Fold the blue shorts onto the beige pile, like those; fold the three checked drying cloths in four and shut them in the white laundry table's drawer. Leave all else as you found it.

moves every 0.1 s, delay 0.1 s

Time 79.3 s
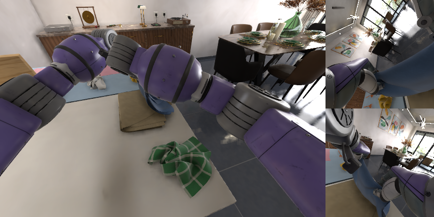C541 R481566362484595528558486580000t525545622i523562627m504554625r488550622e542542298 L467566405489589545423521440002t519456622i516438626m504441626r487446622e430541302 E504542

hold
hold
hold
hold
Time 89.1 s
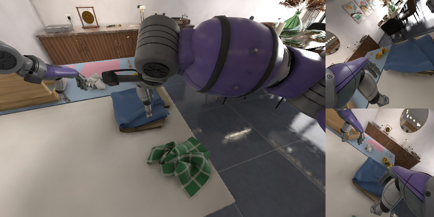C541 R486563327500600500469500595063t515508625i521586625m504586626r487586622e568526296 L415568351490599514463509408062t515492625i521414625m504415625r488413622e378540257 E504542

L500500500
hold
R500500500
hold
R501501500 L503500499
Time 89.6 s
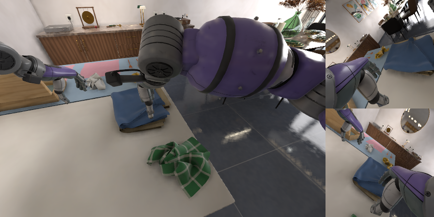C542 R486563327500600500468500595064t515507625i521586625m504586626r487586622e569527296 L415568350490599513464508407062t515492625i521414625m504415625r488413622e378539257 E504542

R504501501500498500500 L508501498501501500500
R509501503500495500500 L516501496
R513501504500492500500 L523502493501502499500
R516502505500490500500 L531503491
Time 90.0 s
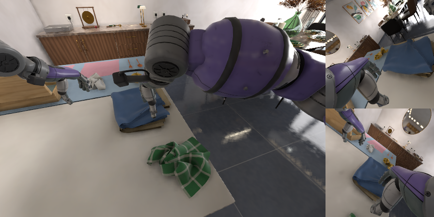C542 R489564327500600500464500593064t515507625i521586625m504586626r487586622e571527295 L420569349490599514463510408062t515492625i521414625m504415625r488413622e378540257 E504542

R519503506500488500500 L536503489501502499500
R521503507500486500500t500501500i500499500m500499500r500499500 L540504488501503498500t501498500i500502500m500501500r500502500
R521503506500486500500t501508500i500495500m500497500 L541504487t501493500i499505500m501502500
R520504506500486500500t500502500i500499500m500499500 L541504487500502499500t500498500i500502500m500501500
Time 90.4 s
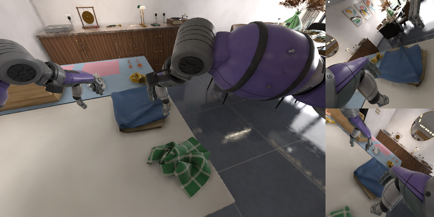C542 R496565330500600500447500585063t515508625i521585625m504586626r487586622e580530291 L435570344493598516460512409061t515491625i521415625m504415625r488414622e379542260 E504542

R521505506500485500500t501509499i500495500m500497499 L541504487500503499500t500501500m500501500
R521505505500484500500t500499500i500499500m500498500r500498500 L540505487501502498500t500501500i500501500m500502500r500502500e510508516
R520505504500484500500t500504500i500497500m500498500 L539505486501502498500
R519506504499482500500t500497500i500501500r500498500e515505490 L540506484t500499500
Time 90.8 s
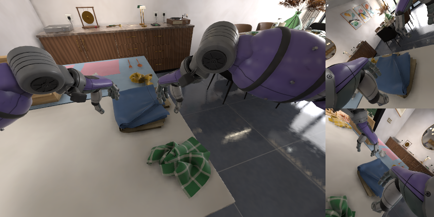C542 R505566332500600501430500571053t515514624i521581625m504582625r487584622e589532286 L452572339495598517457513410057t515489625i521417625m504417625r488416622e383546266 E504542

R518505504499482500500t500498500e512503491 L539505484500501499500
R518507504500481500500t500499500i500499500m500498500r500497500e510505492 L538507484499501499500t500499500i500501500r500503500
R516507503500481500500 L535506484499501499500t500492499i500505500m500503499
R514508502500481500500 L532507482499501499500t500498500i500501500m500501500
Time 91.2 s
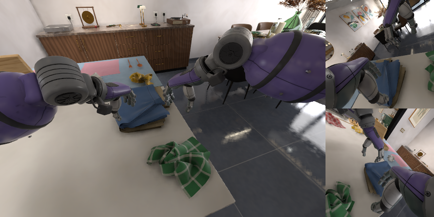C541 R512569333500600500414500551054t515512624i521581625m504581625r487582622e594534283 L468574332497599517456514411055t515488625i521418625m504418625r488418622e390550274 E504542

R512507501500481500500 L529506482500500498500t500491499i500505500m500504500
R511508500500481500500t500501500r500498500 L527506482499500498500t500501500i500501500m500501500r500502500
R510508499500481500500t500507500i500496500m500498500 L526506482t500497500i500502500
R509508498500481500500t500502500i500498500 L524506483498499499500t500503500i500499500m500501500
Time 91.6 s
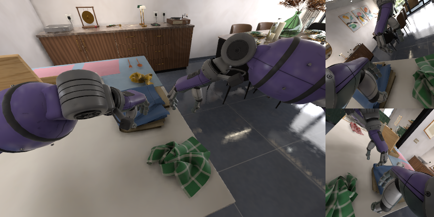C542 R517571334500600500403500526052t515513624i521580625m504580625r487580622e595538282 L480576325499599516456514411046t515482624i521422625m504421625r488420622e398555280 E504542

R509509498500480500500t500506500i500496500m500498500 L523507483498498499500
R510509497500481500500t500512498i500492499m500495499r500497500 L521507483498498499500t500501500i500500501m500499500r500503499
R510510496500481500500t500502500i500499500m500499500 L521507483498498499500t500493500i500504500m500501500e521507512
R509510496500481499500t500507499i500495500m500496500 L520506483498497499500t500498500i500502500m500502500r500502500
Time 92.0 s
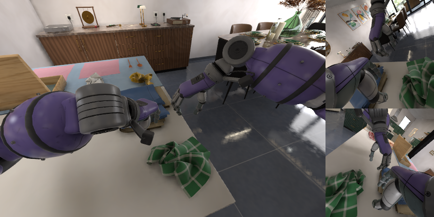C542 R521575332499600500400499498037t515523624i521573625m504576625r487578622e593541282 L489579317500599513459512410048t515484624i521422626m504421625r488422622e406560285 E504542

R508510496500481499500t500494501i500503501m500500501 L519506484498497499500t500494500i500504499
R507511496500481500500t500499500i500499500r500498500e493501505 L518507484497497499500t501488498i500508499m500505499r500502500
R508511496500481500500t500496501m500499500 L518507484497497499500t500500501i500502500m500503500
R507510495500481499500t500499500 L517508484497496499500t500495499i500503500
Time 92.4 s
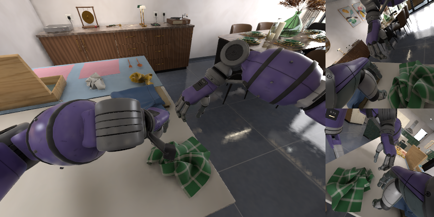C542 R525580331499600500405500468039t515521624i521573625m504575626r488575622e590542284 L498582310501600510464509407031t516473623i521430625m504426624r488425621e418564290 E504542

R506511495500481499500 L517508484498496499500t499507501i500497501
R505512495500481500500t500503500i500499500r500498500 L517508484498496500500t500501500i500499500m500499500r500502500e524505507
R504512495500481500500t500507499i500497499m500498499 L516508484498497500500t500503500m500502500e522498509
R504512495500481500500t500502500i500499500m500499500 L516509485498497500500t500501500e520494510
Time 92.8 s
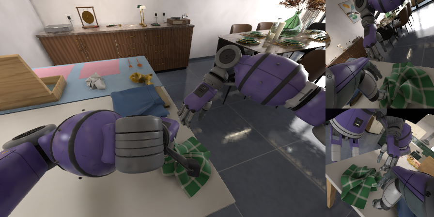C542 R527584329499600500416500446037t515521624i521573625m504574625r488574622e588544286 L504585304502600507468507405036t515478624i521427625m504426625r488426621e426567292 E504542

R503513495500481499500t500499500m500498500 L516510485498496500500e520494510
R502513496500481499500 L515510486498496500500e521493509
R502513496499481499500 L515511486498497501500e520494508
R502513496500481500500 L514513486498497501500e521494507
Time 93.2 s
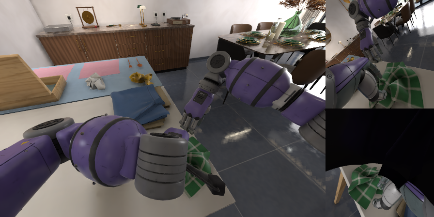C541 R528589327500600500434500425035t515522624i521572625m504572625r488573622e583545288 L510589298501600504473505404036t515478624i521428625m504428625r488427621e434565296 E504542

R501514496500481500500 L513514486499496500500e520494506
R501515496500481500500t500502500i500499500r500498500 L513515486499496500500r500502500e520495505
R500515497500481499500t500507499i500496500m500498500 L513515486498496500500t500493499i500503500m500501500e521495504
R501515497500482499500t500502500i500499500m500499500e490496505 L512515487498497500500t500499500i500501500e520495503
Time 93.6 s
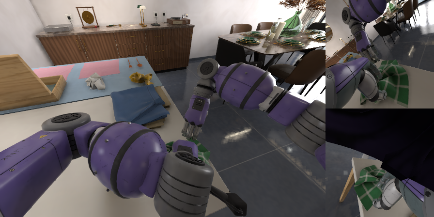C541 R529596325500600500460500408033t515524624i521571625m504572625r488571622e577547291 L517596291500600502479502402034t515477624i521428625m504428625r488429621e445562299 E504542

R501513498500484500500t500508498i500495499m500497499e492492505 L510514489498497500500t500495500i500502500m500501500e517494503
R501510498500488500500t500497501i500501500m500499500e494492504 L508511492t501488498i500507499m500504500e514493503
R500508498500491500500e495495503 L506508494499498500500t500499500i500501500m500500501r500502500e510495502
R500505499500494500500t500495501m500501501e497496502 L503505496t500504500m500500501r499500500e507497501
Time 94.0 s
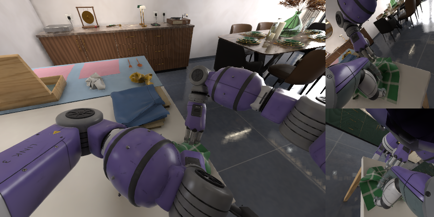C542 R529601324500600500476500403027t515527624i521569625m504570625r488571622e574545292 L520601287500600501482501402023t516469623i521433625m504430625r488429621e450560300 E504542

Lt499509501m500499500
Lt500505501r500499500
hold
hold
R501502500 L500502500e501497500
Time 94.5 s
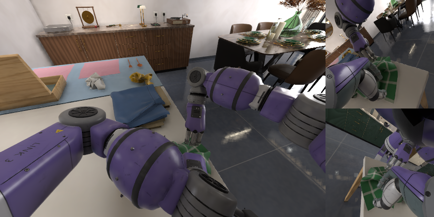C542 R529601324500600500480500402032t515523624i521570625m504570626r488571622e574544293 L520601287500600500483500401032t515477624i521430625m504430625r488429621e452559300 E504542

R500504500 L501503500e501494502
R500505500 L501505500e501493503
R500507500 L500507500e502494502
R500509500 L500509500e500498501
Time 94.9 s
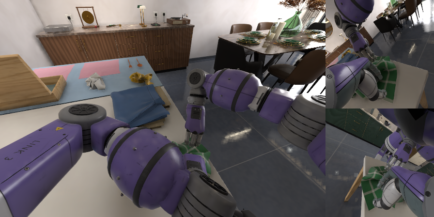C542 R529603324500600500480500402032t515523624i521570625m504570626r488571622e573545293 L521603287500600500483500401031t515477624i521430625m504430625r488429621e452557301 E504542

R499510500 L501510499
R499510500 L501510499
R500510500 L500510499
R500510500 L500509500
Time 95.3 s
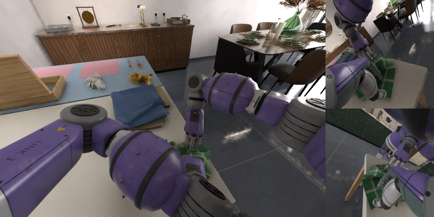C542 R529607324500600500480499402032t515523624i521570625m504570626r488571622e573547293 L521607286500600500483500401031t515477624i521430625m504430625r488429621e452558301 E504542

R500508500 L500508500
R500506500 L500506500
R500504500 L501504500
L500504500
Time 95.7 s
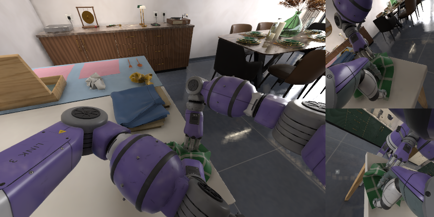C541 R529610324500600500480500402032t515523624i521570625m504570625r488571622e572548293 L521610287500600500483500401031t515476624i521430625m504430625r488429621e452559300 E504542

R500504500
Rt500503500i500498500m500498500r500498500 Lt501498500i500501500m500502500r500502500
Rt500505499r500494500 Lt501495499m500501500r500505500
Rt501514497i500493499m500496499 Lt501486497i500506499m500503499
Rt502523494i500488497m500494498 Lt502478494i500511497m500505498r500504500
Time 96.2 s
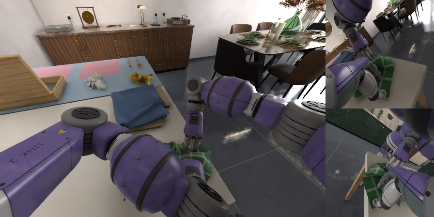C541 R529610324500600500480500402030t515524624i521569625m504569625r488569622e572548293 L521610286500600500483500401030t515476624i521431625m504431625r488431621e452559300 E504542

Rt501518495r500498500 L500503500
Rt500508498i500494499m500496499r500497500 Lt501491498i500507499m500504500r500502500
Rt499497502i500500501m500498501r500496500 Lt500502501i500501501m500501501r500503500
Rt499494503i500502501 Lt500505502i500499501r500503500
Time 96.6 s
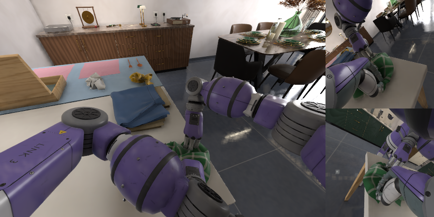C541 R529610324500600499480499402002t517544619i521559623m504563623r488564622e572548292 L521610286500600501483501401003t516456619i521440623m504436623r488435621e452560300 E504542

Rt499493503r500497500 Lt500505502i500499501m500501501r500504500
Rt500496502m500499501r500497500 Lt500502502
Ri500501501 Lt500495499i500503500m500502500
Rt500499501i500500501 Lt501490497i500505499m500504500r500502500
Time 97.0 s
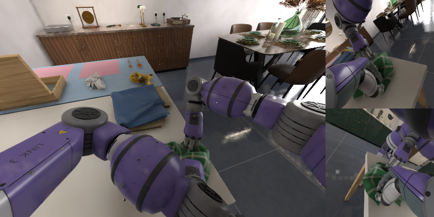C541 R529610324500600500480499402007t516539622i521560623m504562624r488560622e572548293 L521610287500600501483501401007t516461622i521440624m504437624r488439621e452560300 E504542

Rt500507498i500495500m500497500r500498500 Lt501486494i500509497m500506498r500502500
Rt501515494i500491497m500494498 Lt502485494i499510497m500506499r500502500
Rt502520491i500487495m500492497r500498500 Lt502482492i499512496m500506498r500502500
Rt503521490i499486495m500492497r500498500 Lt503479490i499514495m500507498
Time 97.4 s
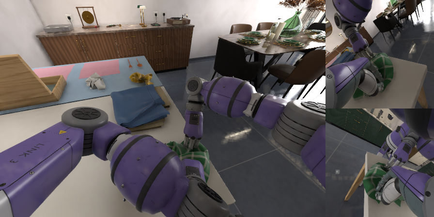C541 R529610324500600500480499402000t516543621i521557624m504559624r488558622e572548293 L521610286500600501483501401000t516457621i521442623m504441624r488441621e452560300 E504542

Rt503524488i499484494 Lt503475487i500516493m500509497r500503500
R501501500t503525486i499483493m501493497r500498500 Li500517493
Rt504526486i500482492m501492497r500498500 Lt503474486i499518493m501509497
Rt504527485i499481492r500498500 Lt503473485m501509496r500502500
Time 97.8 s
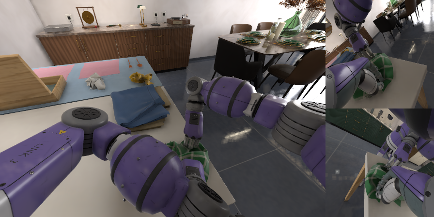C541 R529610324500600500480500402000t516544621i521557624m504556623r488555622e572548293 L521610286500600501483501401000t517456621i522443624m504443624r488444621e452560300 E504542

Rt503523487m500492497r500498500 Li498519492m501510496r500502500
Rr500498500 Lt505480488i499518492r500503500
Ri501481492m501492497 Lr500502500
L500501500t500513506i497497502m500497503
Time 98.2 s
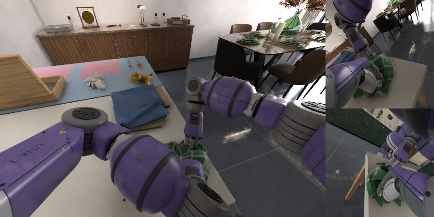C541 R529610324500600500480500402000t515550619i517556624m503554624r488553622e572548292 L521610286500600500483501401000t516446618i525449623m504447623r488447621e452560300 E504542

Rt505521488 Lt499513508i496496504m500500503r500505500
Rm500492496r500499500 Li497497503
Lt500511507i498501502m500503502r500505500
Ri500480491m500491496 Lt501509505i499503500m500504500
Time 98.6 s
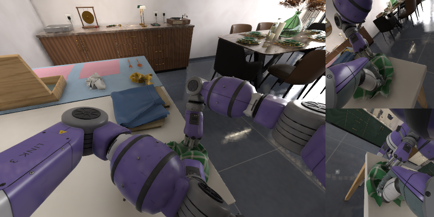C541 R529610324500600500480500402000t515550619i519556625m504554624r488552622e572548293 L521610286500600500483500401000t514445619i522449625m504448625r488451622e452560300 E504542

Li499504499m500505500
Rr500499500 Lt501506503i499504499m500502499
R500500500t504521488 L500500500t503495497i497512495m501506497
Rt504521488m501491496 L500500500t504482489i497519491m502509494
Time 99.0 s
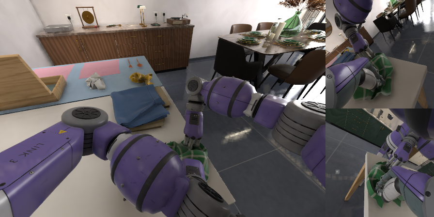C541 R529610324500600500480500402000t515551619i524552624m503553624r488551622e572548293 L521609286500600500483501401000t514446621i523448626m503451626r488453622e452559300 E504542

Lt506476484i496524488m502512493
Rr500499500 Lt506477485
Ri496487494m501493497r500498500
hold
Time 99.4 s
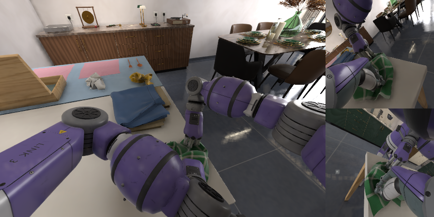C542 R529610324500600500480500402000t514557617i523548623m503550623r488549622e572548292 L521609286500600500483500401000t514444619i522451625m503451625r488453622e452559300 E504542

hold
Rt505515491r500502500
Rt503509496i498491497m501495498
Rt502501499i498496499m501498499
Rt500494502i499500501m501500500
Rt501500500i498496499m501498499r500497500
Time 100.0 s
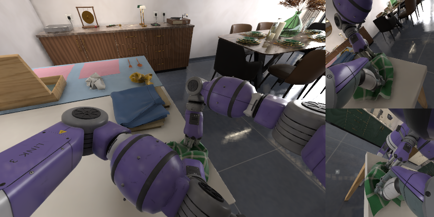C542 R529610324500600500480500402000t514556618i523549624m504550624r488551622e572548292 L521609286500600500483500401000t514444619i522451625m503451625r488453622e452559300 E504542

Rt503512493i498488494m501494497
Rt504519489i497484492m501492496
hold
Rt504516491i495491495
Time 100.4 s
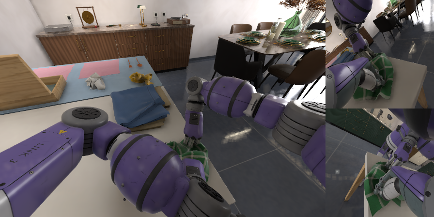C542 R529610324500600500480500402000t515558616i523545623m504549624r488548622e572548292 L521609286500600500483500401000t514444619i522451625m503451625r488453622e452559300 E504542

Rt505515491i498487493
Rt506515491
Rm501492496
hold
Rr500499500
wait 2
Rr500503500
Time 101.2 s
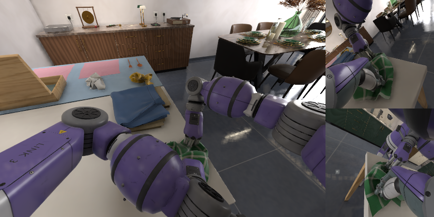C542 R529610324500600500480500402000t514559616i522545623m503549624r488547622e572548292 L521609286500600500483500401000t514444619i522451625m503451625r488453622e452559300 E504542

Rt503507497i499493495m502495497
Rt502499501i500498497m501497498
Rt500492506i500503500m501499500
Rt498484508i499508502m500501501
Rt499485507i499506502r500497500
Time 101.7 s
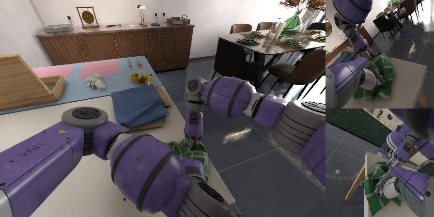C542 R529610324500600500480500402000t515559618i523546621m504550624r488550622e572548292 L521609286500600500483500401000t514444619i522451625m503451625r488453622e452559300 E504542

Rt500494502i499499500m501498499
R500499500t502507495i498490497m501494497 L500499500
R500498500t504513490i498486494m501492495 L500498500i496521489
R500495500t503507495i498491496m501495497r500502500 L500495500501500500500t504486492i497515493m501508496r500498500
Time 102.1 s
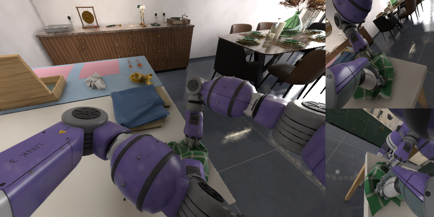C542 R529609324500600500480500402000t515559618i523548623m504550625r488548622e572548292 L521609286500600500483500401000t514444619i522451625m503451625r488453622e452559300 E504542

R501493500499500500500t502493502i499499500m500500499r500505500 L500494500t502501500i498506497m501502498r500496500
R501493501t503478507i501512504m501508501r500509500 L500493500501500500500t501518505i499493501m500492501r500490500
R500494501499500500500t500480507i501509503m500505501r500506500 L499494500501500500500t501514505i500496501m501497500r500495500
R500495501499500500500t500475507i501513503m500510502r500508499 L499496499t501520505i500492500m500493500r500492500
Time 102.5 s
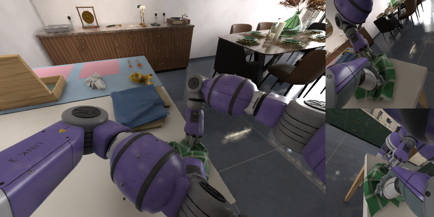C541 R529607324500600499480499402000t514557617i522548623m504550624r488552622e572547293 L521607286500600501483501401000t514445619i522450625m503449625r488449621e452559300 E504542

Rt499479507i502509504m500506502r500503500 L499498499501500500500t500517505i500495501m501497500r500499500
R501499501499500501500t499473506i502514504m499510502r500507500 L500499499t500523505i501489502m500491501r500494500
R500499501t498477507i503511505m500507503r500501500 L500499498501500500500t499519505i501492503m500495502r500499500
R500499502499500500500t498472506i502516504m500511502r500506500 L499499498t499525505i501487503m500489502r500493500
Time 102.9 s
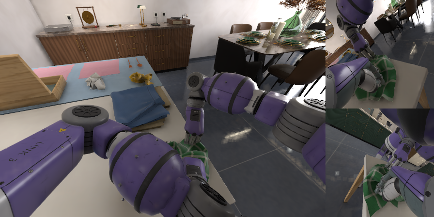C542 R529606324499600498480497402000t514556616i522549623m503551623r488559622e572547293 L521606286500600503483503401000t514446617i522449624m504448624r488443621e453558300 E504542

R500499503499500500500t498478506i504514505m499508502r500499500 L499499498501500499500t499521505i502491503m500493502r500499500
R501499503499500500500t497472506i503518505m499511502r500505500 L499499498t499517503i500491501m500491501r500494500
R501499503499500500500t497481506i502511504m500507503r500499500 L500499497501500500500t500505501i499498500m500497500r500498500
R500499503t500489502i499507501m501507501r500506500 L500500496501500500500t501507501i499493499m500493500r500493500
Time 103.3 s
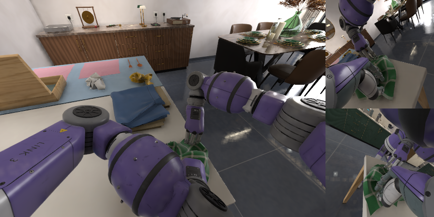C542 R529605325499600496480496402010t512536620i525561628m503560625r488562622e570547293 L520605285501600504483504401015t513468622i524438627m503439626r488439621e453559300 E504542

R500500503t501498501i498501499m501502500r500501500 L500500497501500500500t501501501i499499499m500499500r500499500
R500500502499500500500t502494501i499505498m501507500r500507500 L500500498t501505501i499494499m500494500r500494500
R500500502t502492501i499509498m500508500r500508500 L500500498t501507501i499493500m500493500r500493500
R500500501i499507498m500507500 Lt501506501i499494499
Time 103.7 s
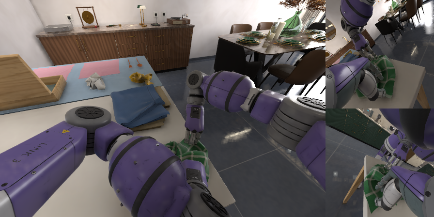C542 R530605326499600495480495402023t512527622i524564629m504566625r487566622e569547294 L520605284501600505483505402024t514473624i522433626m503434626r488434621e454559300 E504542

Rt501496501i498505498
hold
hold
L500500501
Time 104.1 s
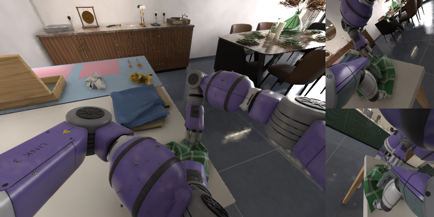C542 R530605326499600494480494402037t514520624i522572626m504572625r487573622e568547294 L520605284501600505483505402037t515479625i521427625m503427626r488427621e454559300 E504542

Rt501498501i499503500m500503500r500502500 L501500502500499500500t500502500i500498500m501498500r500498500
R499500499 L501500504
R499500498r500502500 L501500504500499500500
R498501498t501497500i500503500m500503500r500503500 L501500505500499500500t501503500i500497500m500497500r500497500
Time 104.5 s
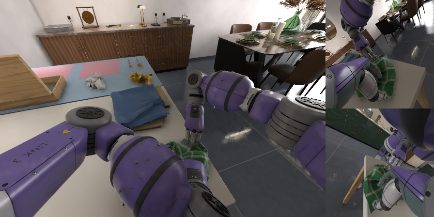C542 R529605326499600495480494402041t514519624i521575626m504575626r487575622e568547294 L521605285501600505484505401040t514481625i521426625m504425626r487425621e454559300 E504542

R498501498t500498500i500502500m500502500r500502500 L502501505500499500500i500498500m500498500r500498500
R498501498t500496500i500504500m500504500r500504500 L502501506500498500500t500505500i500495500m500496500r500495500
R499502498 L502502506
R499504499 L502504504e501498501
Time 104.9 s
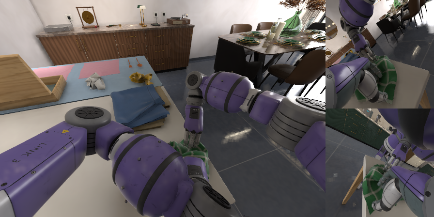C542 R529606325499600495480494402049t515515625i521579626m504579626r487579622e569547294 L522606287501600505487505401049t515485625i521421625m504422626r487421621e454559300 E504542

R499506500 L501506502t500501500
R499508500 L500507500
R500508500 L499508500
R500507500 L500507500
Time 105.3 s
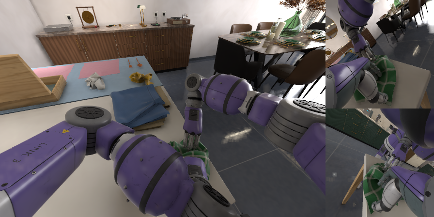C542 R528608325499600495480494402050t515515625i521579626m504580626r487580622e568548294 L522608288501600505486505401050t515486625i521420625m504421626r487420621e454559300 E504542

R500506500 L500506500
R500506500 L500505500
R501507500t500499500 L500506500
hold
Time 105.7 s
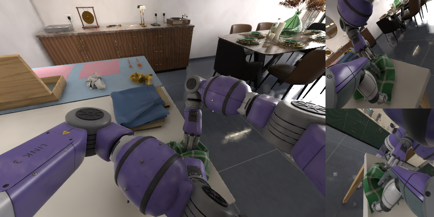C541 R528609326499600495480495402050t515515624i521579626m504580626r487580622e568549294 L522609288501600505487505401050t514486624i521420625m504421626r487420621e454560300 E504542

Lt502500500
L499506501
Rt500498501
R500506499 Lt503500500
Rt500502500i500498499m500499499r500496500 Lt502498500i499501500m500501499r500504500
